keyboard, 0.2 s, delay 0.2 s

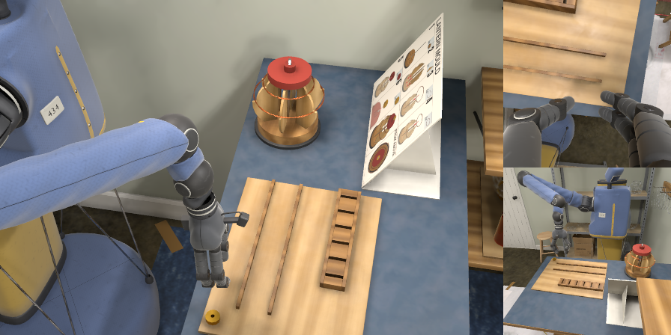R -77 1248 935, 15 99 -4, -14 -2 -99, 43, tips 0 -33 177, 15 32 178, -15 32 178. Base. Camera 1353, -1 71 70, 100 1 0

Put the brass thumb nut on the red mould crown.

> a6 f17 s18 i1 e1 j1 x1
